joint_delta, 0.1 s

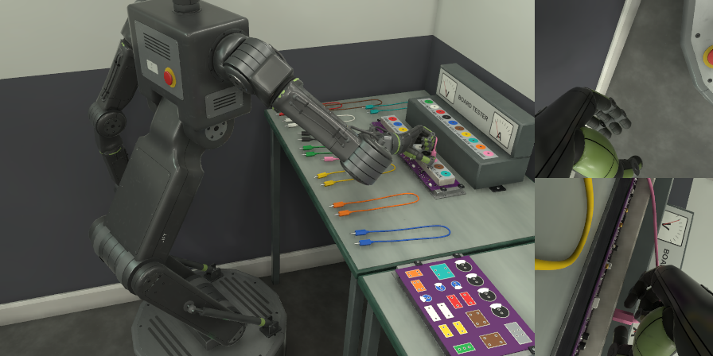R joints 32 55 -65 96 -34 -56 35, 556 -389 855, 55 -76 -35, 83 55 11, 13, tips 17 27 107, 17 67 108, 6 43 72, -10 40 64, -22 39 57. L joints -33 11 -1 43 10 -28 37, -161 303 439, -69 -32 -65, -40 -58 71, 36, tips 15 -21 124, 21 -72 126, 4 -73 125, -12 -73 122, -27 -75 109. Torso joints 448. Base. Camera -649 -1121 1668, 52 65 -55, 77 -63 -1

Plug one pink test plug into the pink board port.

R503505503518513491486499i500500500m500500501r500500502l501500501 L500500500500500500500501t500500500i500500500m500499500r500500500l500499500 B500500500
